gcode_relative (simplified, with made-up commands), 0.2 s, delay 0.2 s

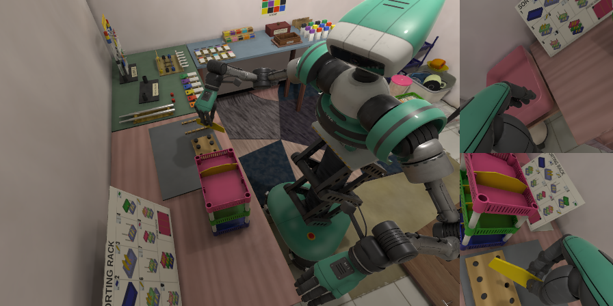R 514 -247 252, 2 0 -100, 77 64 1, 0, tips 15 39 124, 24 53 126, 7 53 125, -10 42 56, -22 41 51. L 426 418 236, 0 -1 -100, -100 1 0, 96, tips 15 12 123, 21 -106 124, 4 -106 125, -13 -107 122, -28 -104 102. Base. Camera 668 486 907, -20 -62 -76, -94 35 -4

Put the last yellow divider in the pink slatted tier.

T1 G91 G1 X5.7 Y42.4 Z18.4 A0.2 B0.0 C6.8 S0.0
